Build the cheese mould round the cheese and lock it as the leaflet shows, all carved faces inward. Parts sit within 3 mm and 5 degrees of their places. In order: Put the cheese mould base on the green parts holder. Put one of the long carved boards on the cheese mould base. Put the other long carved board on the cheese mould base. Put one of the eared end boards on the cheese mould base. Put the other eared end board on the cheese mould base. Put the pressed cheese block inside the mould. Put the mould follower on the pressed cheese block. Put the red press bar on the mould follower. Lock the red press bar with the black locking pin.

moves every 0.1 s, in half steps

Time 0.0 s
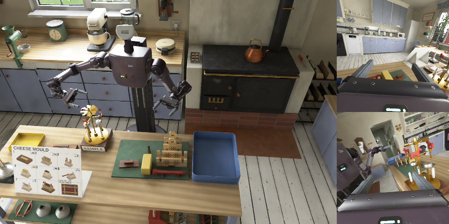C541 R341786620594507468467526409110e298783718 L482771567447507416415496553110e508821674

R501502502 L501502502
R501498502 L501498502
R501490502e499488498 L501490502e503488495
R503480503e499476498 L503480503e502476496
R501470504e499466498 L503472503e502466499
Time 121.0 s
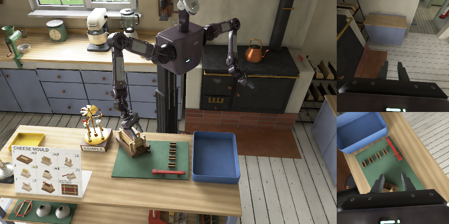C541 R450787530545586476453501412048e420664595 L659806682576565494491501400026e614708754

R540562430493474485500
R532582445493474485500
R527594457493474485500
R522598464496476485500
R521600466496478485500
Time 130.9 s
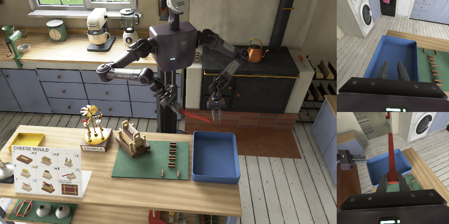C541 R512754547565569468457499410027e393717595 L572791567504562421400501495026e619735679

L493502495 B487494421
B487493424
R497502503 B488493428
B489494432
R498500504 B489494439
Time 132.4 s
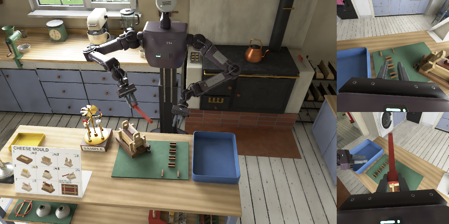C541 R442754562544570443421499438027e357717658 L505791554469562428408501540026e596736633

R494500505 L495500504
R495506504 L497506503
R497520503e515530464 L498520501e515504511
R497538503e515548464 L498538501e515522511
R497550503e514556467 L498548501e515532511
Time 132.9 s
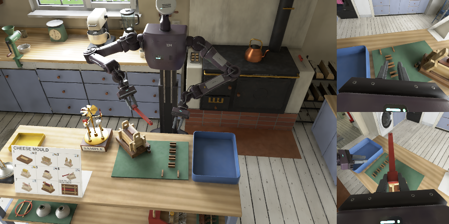C541 R441759562544570443421499438027e357721658 L505797554469562428408501540026e596740633

R497554503e513556468 L497552503e513534513
R495552504e514556470 L497552503e513534513
R495546504e514554467 L497544503e512530511
R497536503e513550466 L497534503e515526511
R497520503e515538464 L497518503e516514510
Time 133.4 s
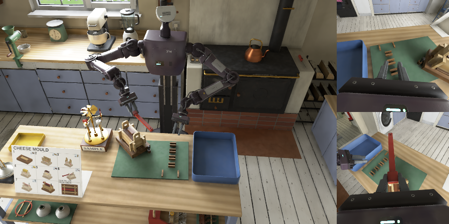C541 R441771562544570443421499438027e357733658 L505808554469562428408501540026e596752633

hold
hold
hold
hold
R483500517
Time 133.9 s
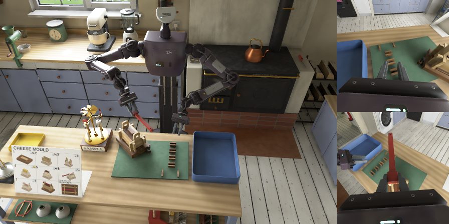C541 R441771563544570443421499438027e357734658 L505808554469562428408501540026e596753633

R467496533
R448498554
R434502568
R426504577
R426504580500498500500
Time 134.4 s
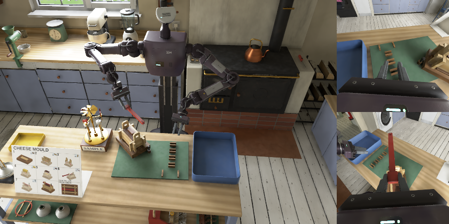C541 R426770579544569443421499438027e352721681 L505808554469562428408501540026e596753633

R426506580
R426506580
R428510579e534436584
R428518579500498497500e539450574
R429532575
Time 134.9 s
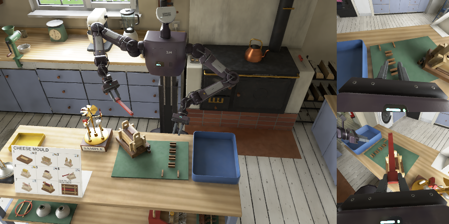C541 R406772600545569443422499438027e361698709 L505808554469562428408501540026e596753633

R433548569
R441564560
R447576555
R451584551
R455586546
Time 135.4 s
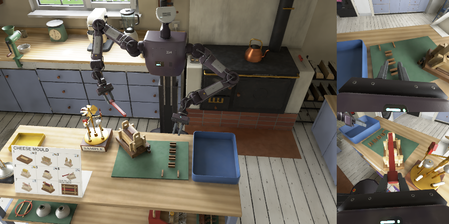C541 R392791616545569443422500437027e365693713 L505808554469562428408501540026e596753633

R458586543
R461584540e484522484
R473574527
R486560514500500500500
R494542505
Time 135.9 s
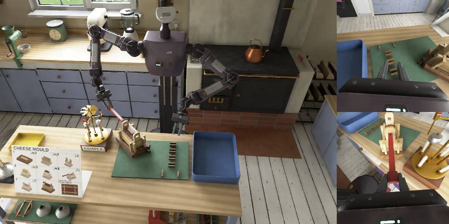C541 R385810623545569444422500437027e360700707 L505808554469562428408501540026e596753633

R497526503
R497514503
hold
hold
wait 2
R496504501
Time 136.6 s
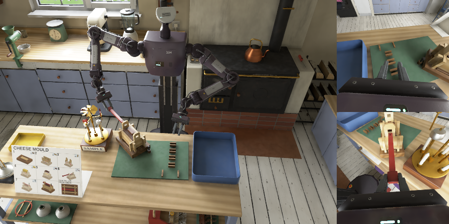C541 R385813623545569444422500437027e359702705 L505808554469562428408501540026e596753633

hold
R496504501
hold
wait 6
R502500499
R508498494502498499500
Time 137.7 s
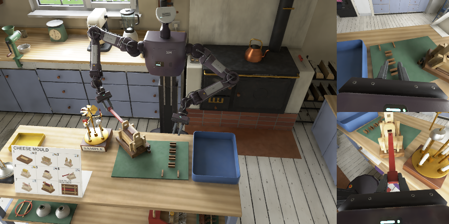C541 R385812623545569444422500437027e359702705 L505808554469562428408501540026e596753633

R511500488
R513502484
R516502479
R522502474
R530502462
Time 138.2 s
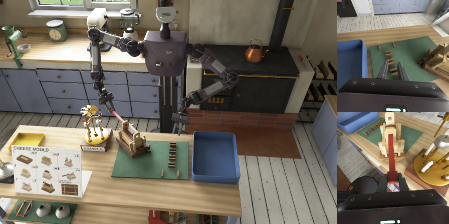C541 R391812616546570445423500437027e357704703 L505808554469562428408501540026e596753633

R540502451
R547502440
R550502435
R550502438
R546502443
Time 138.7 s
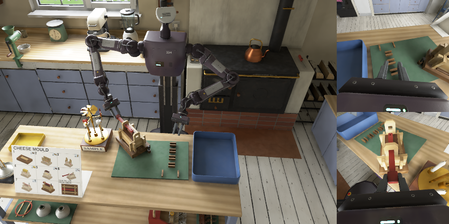C541 R404812599546570445423500436027e354713694 L505808554469562428408501540026e596753633

R538502455
R527502467
R519502473
R518500475
R519502476
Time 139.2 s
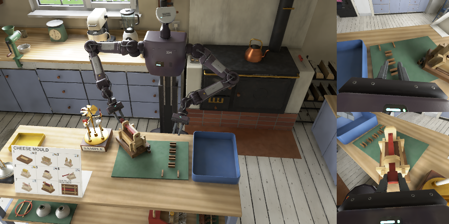C541 R412812590546570445423500437027e352720686 L505808554469562428408501540026e596753633

R521502475
R516502479
R511502485
hold
hold
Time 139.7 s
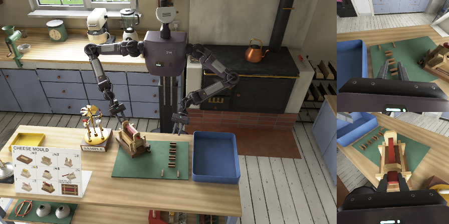C541 R415812585546570445423500437027e352724682 L505808554469562428408501540026e596753633

hold
hold
R498502501500500500515 L498502501500500500512
hold
hold
R498502501499500498500
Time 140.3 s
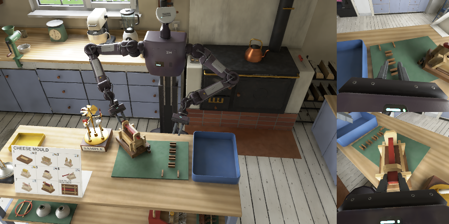C541 R415812585546570445423500437027e352724682 L505808554469562428408501540026e596753633

hold
hold
R497500505 L494500502500502500500
R492482512 L484500500500510500500
R487462522 L472502497500520500500
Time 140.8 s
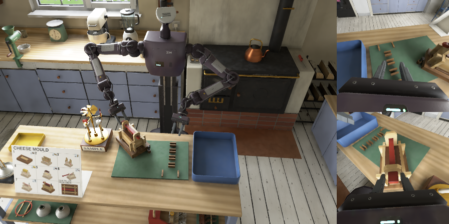C541 R415810586546569444423500437042e352722683 L504808554467562429410500543038e596753633

R493456548 L455510496500534500500
R506466573 L444516495498544501500
R518504584 L436518496498550501500
R525540580499500498500 L435520494500552500500
R522568560 L435522494500554500500
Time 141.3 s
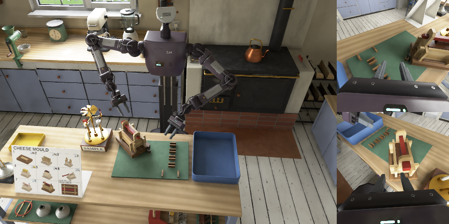C541 R418807604546569444423500437042e354712695 L489812552441561448434501575038e591754626

R512580537499500498500 L435522494500554500500
R506568523 L436522496500552500500
R503548516 L438520497501552502500
R501526510 L440520500501554502500
L443518501498552501500
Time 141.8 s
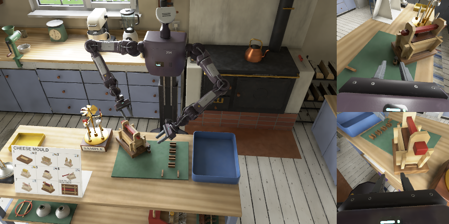C541 R420821610546569444423500437042e353719689 L472818550422561484480500598038e575754612

L446520501500546500500
L452522501500538500500
R497502503 L464524501500524500500
L478526502500510500500
L488518502
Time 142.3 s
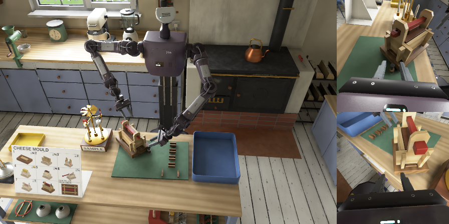C541 R420821610546569444423500437042e353718689 L461824550420560507509500600038e555751602

L495510504
hold
hold
L497502500
hold
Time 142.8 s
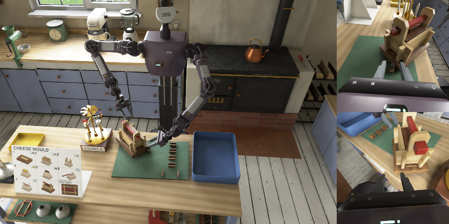C541 R420821610546569444423500437042e353718689 L461825550420560507509500600038e554752602

hold
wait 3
L499500506
L499498506
hold
L500500503
